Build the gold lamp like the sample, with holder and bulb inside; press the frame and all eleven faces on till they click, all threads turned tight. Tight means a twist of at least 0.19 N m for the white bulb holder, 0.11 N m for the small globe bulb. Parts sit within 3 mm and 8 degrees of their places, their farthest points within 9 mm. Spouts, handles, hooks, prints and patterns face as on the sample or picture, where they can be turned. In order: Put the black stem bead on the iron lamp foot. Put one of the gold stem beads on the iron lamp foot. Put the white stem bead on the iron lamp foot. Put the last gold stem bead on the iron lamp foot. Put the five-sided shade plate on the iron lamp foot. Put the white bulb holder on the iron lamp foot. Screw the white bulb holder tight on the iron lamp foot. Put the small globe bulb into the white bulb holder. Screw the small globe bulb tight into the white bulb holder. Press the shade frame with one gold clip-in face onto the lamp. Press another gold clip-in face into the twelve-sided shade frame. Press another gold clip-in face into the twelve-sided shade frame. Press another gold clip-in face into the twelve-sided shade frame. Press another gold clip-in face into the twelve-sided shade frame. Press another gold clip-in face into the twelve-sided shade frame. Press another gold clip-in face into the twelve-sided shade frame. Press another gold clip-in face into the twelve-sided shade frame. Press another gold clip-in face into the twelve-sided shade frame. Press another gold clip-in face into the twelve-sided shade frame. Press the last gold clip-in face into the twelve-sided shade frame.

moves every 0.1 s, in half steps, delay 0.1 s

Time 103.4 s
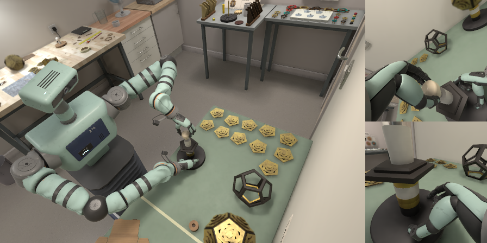C546 R474724394509570571599499489046t515500602i513581603m505537562e391677322 L476680401497600498407498536032t514485604i518441605m503441605e460636485

L502504501499592502500
L502502501500598500500
Ri497499501 L502502499500596500500
L502504499498584499500m500502500
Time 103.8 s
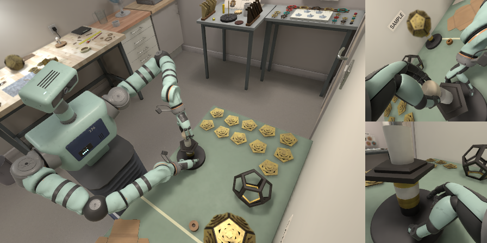C546 R474724394508570571599499489046t515501603i512581603m505537562e391677322 L475680401495600501452497588032t514485604i518441605m503441605e453633493

Ri497498501 L504502499498572499500t499490499i499504499m500501500
L504502499500558500500t499497500i500501500
L502504499500544500500t499500500i500499500m500499500
L502502499500524500500t499501500i500499500
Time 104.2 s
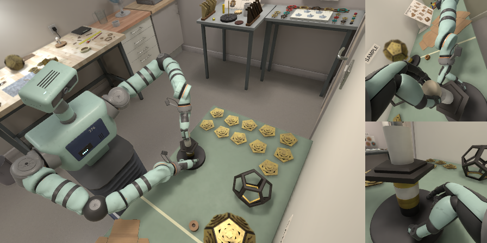C546 R474724394509570571599498489046t515500603i513580604m505537562e391678322 L475680401496600502500498600033t515486605i518441605m503441605e455637492

Lt499501500i500498500m500497500
Ri497499499 L502498499t499502500i500497500m500497500
Lt499505500i500492500m500493500
L500496500t498507499i500490500m500491500
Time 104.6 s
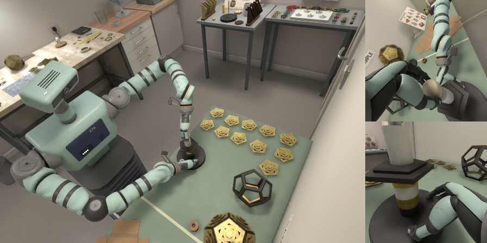C546 R475724394510570571599498488046t515499603i513579604m505537562e391678322 L476681401497600503506498600039t515489605i518438605m503438605e456638491

Lt498505500
Ri497500500 L498494499t498501500
Rt495500500 L498492499
L500492500
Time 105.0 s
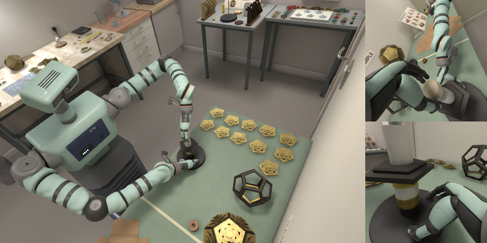C546 R475724394509570571599498489047t515499603i513579603m505537562e391678322 L476680401497600503506498600052t513494604i518429605m503430605e456638491

L500492500t500499500i499500500
Rt495500500i497500500
Ri496500500
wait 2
L498500491497500497500
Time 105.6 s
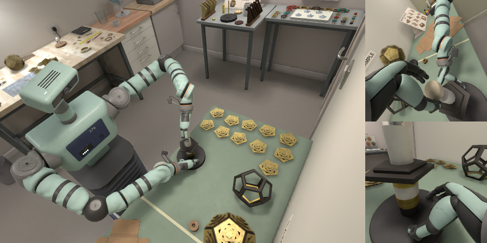C546 R475724394509570571599498489046t515500603i513580604m505537562e391677322 L476679401497600503506498600051t513493604i517429605m503429605e456638491

L499500483496498493500
L516498480498480493500
L535498479499458498500
Ri497501500 L537498473498450499500t500496500
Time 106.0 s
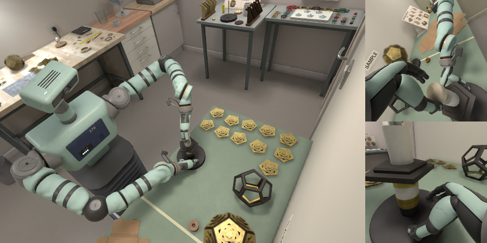C546 R475724394509570571599498489046t515500603i513580604m505537562e391678322 L477679398500600501500499600054t513496604i517429605m503429605e457638490

L527498466498448499500t501494500
L510498465500448500500t502494500
L496498472500448500500t503495500
L484498485498448499500t505498500
